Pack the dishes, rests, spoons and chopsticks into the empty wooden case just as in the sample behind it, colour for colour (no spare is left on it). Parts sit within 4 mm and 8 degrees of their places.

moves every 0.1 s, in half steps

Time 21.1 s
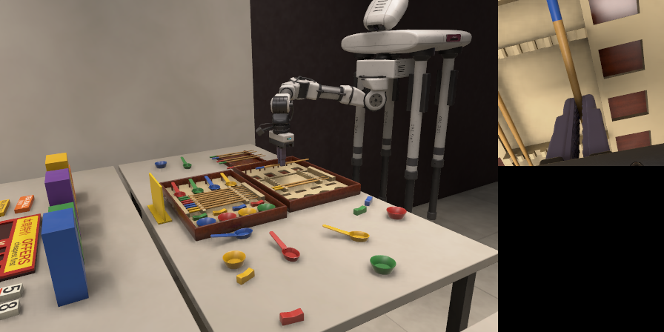C517 R526604593500600500454500589006e552540677

R556512415
R542518433
R525522458
R513522479
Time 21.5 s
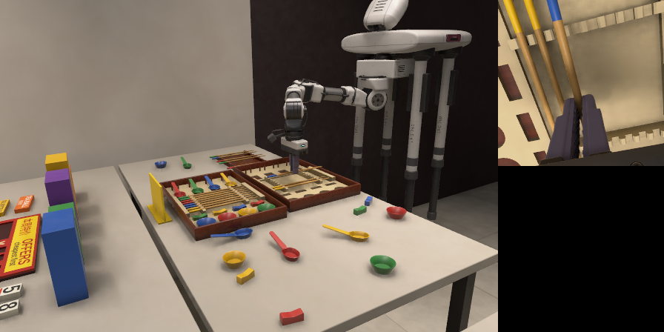C517 R537608575500600500454500589006e554543664

R505512493
hold
R500500500
hold
R500502500
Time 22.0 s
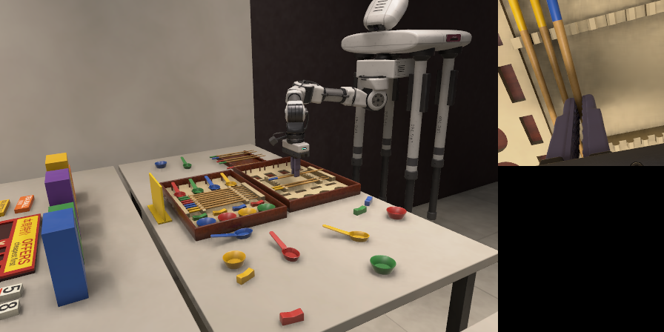C517 R538610574500600500454500589006e554543663

R499510502
R501520503
R501526503
R500526500500498500500
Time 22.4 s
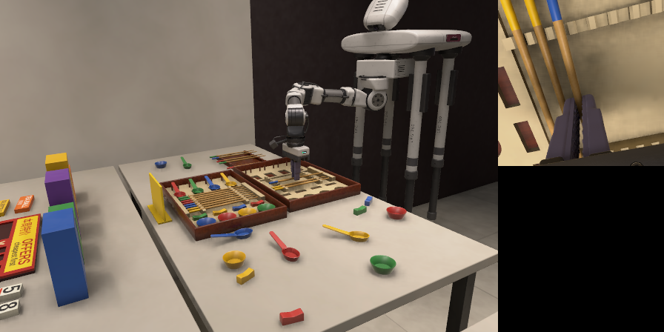C517 R538614575500600500454500589006e554545663

R500520500
R500512500500500500510
R500506500500500500504
hold
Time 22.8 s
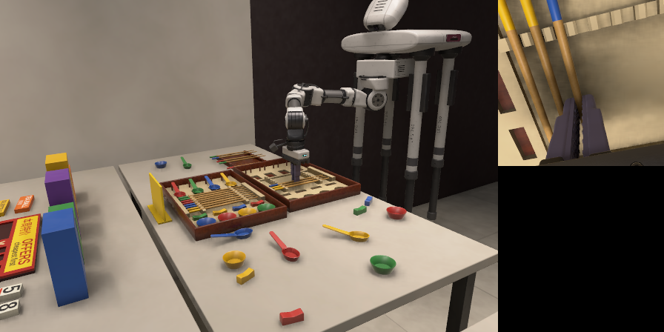C517 R538616575500600500453500588006e554547663

hold
hold
hold
hold
R500474500
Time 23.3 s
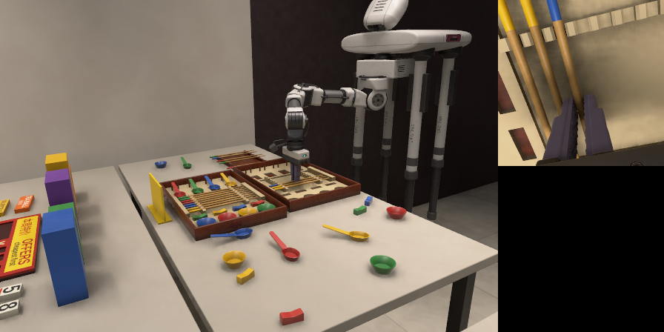C517 R538616575500600500453500588009e554547663

R496448505
R479436537
R459448574
R444468602e485484595
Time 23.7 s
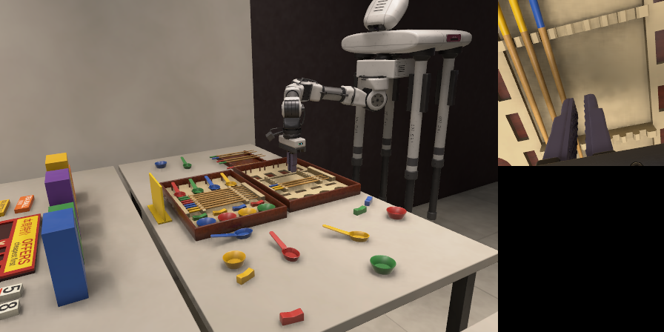C517 R533605582500600500453500588009e553541670

R440486612500502500518e487496601
R437496615
R436498616
R436498616
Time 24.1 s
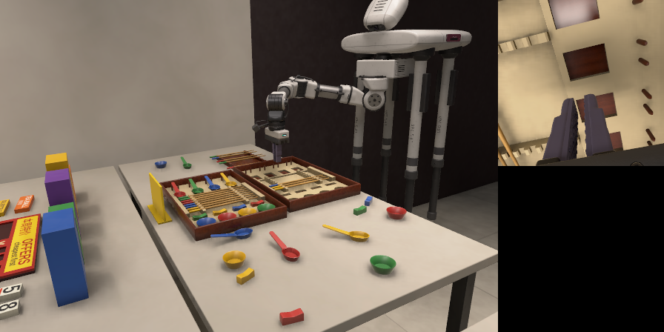C517 R520603606500600500454500589009e551540691

R436498616
R437498615
R435498614
R435500614
